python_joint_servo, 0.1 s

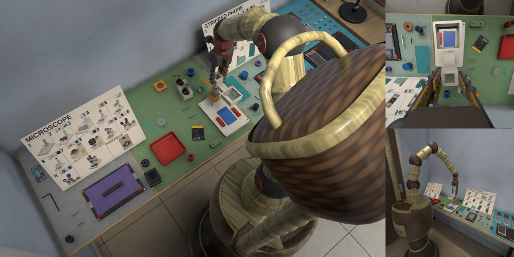R joints 32 12 29 96 1 43 155, 494 -283 1018, 1 0 -100, 13 99 0, 41. Torso joints 277. Base. Camera 42 404 2092, 29 -35 -89, -73 -68 3
arm.servo_j([0.553, 0.205, 0.504, 1.675, 0.009, 0.745, 2.711])
arm.gripper.move(0.041)
torso.move(0.277)
base.move(0.000, 0.000, 0.000)

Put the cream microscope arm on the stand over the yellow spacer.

arm.servo_j([0.557, 0.228, 0.523, 1.672, 0.004, 0.707, 2.771])
arm.gripper.move(0.032)
